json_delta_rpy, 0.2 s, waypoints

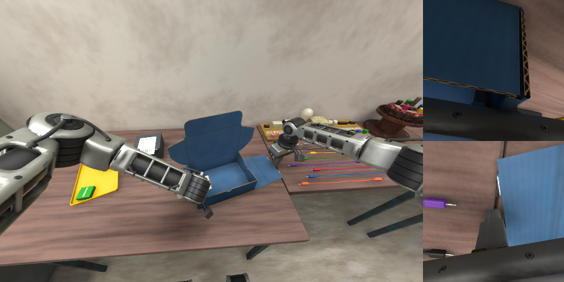R 497 -342 12, 0 0 -100, -31 95 0, 0. L 405 43 23, 51 13 -85, -25 97 0, 9. Base. Camera 119 -7 537, 72 -6 -69, -9 -100 0

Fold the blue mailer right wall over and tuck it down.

{"right": {"position": {"x": -0.9, "y": 7.5, "z": -3.9}, "rotation": {"roll": 0.1, "pitch": 0.1, "yaw": -0.1}}, "left": {"position": {"x": 0.0, "y": 2.1, "z": -14.1}, "rotation": {"roll": 0.2, "pitch": -0.4, "yaw": 0.0}, "grip": 0.00}}
